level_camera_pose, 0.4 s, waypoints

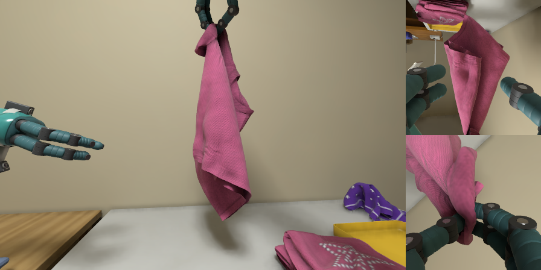R 26 -257 412, -6 80 60, -84 -36 40, 0, tips 0 -13 143, 12 0 145, -12 0 146. L -216 22 322, 91 30 30, -31 -2 95, 59, tips 0 39 145, 12 -38 146, -12 -38 146. Base. Head -6 0. Camera 310, 0 0 100, 100 0 0
R506436353494580560416464540000t500500500i500500500m500500500 L446505331591530530469498595059t500500500i500500500m500500500 B500500500 E500500

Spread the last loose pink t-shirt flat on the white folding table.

R506436353494579561434451557000t500524486i500481488m500479487 L447506329590528533466498594060
